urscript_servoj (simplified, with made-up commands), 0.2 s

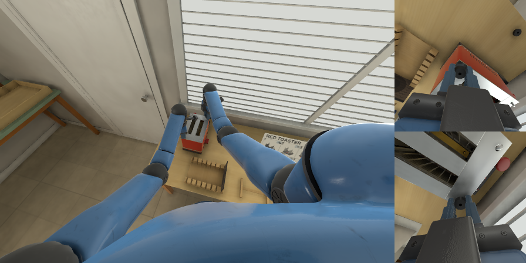R joints 4 43 54 0 -97 -105, 672 -257 202, 0 0 -100, 98 19 0, 24. L joints -29 35 69 0 -103 115, 563 -57 201, 0 0 -100, 100 -7 0, 23. Torso joints 800. Base. Camera 98 -19 914, 54 -15 -83, -27 -96 0
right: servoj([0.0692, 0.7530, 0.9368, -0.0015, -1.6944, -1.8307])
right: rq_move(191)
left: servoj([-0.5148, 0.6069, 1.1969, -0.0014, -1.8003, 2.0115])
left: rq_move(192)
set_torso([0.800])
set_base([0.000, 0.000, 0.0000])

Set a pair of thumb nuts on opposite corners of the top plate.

right: servoj([0.0699, 0.7535, 0.9355, 0.0006, -1.6940, -1.3954])
right: rq_move(252)
left: servoj([-0.5139, 0.6064, 1.1943, 0.0005, -1.7970, 1.5579])
left: rq_move(255)
set_base([0.000, 0.000, 0.0003])
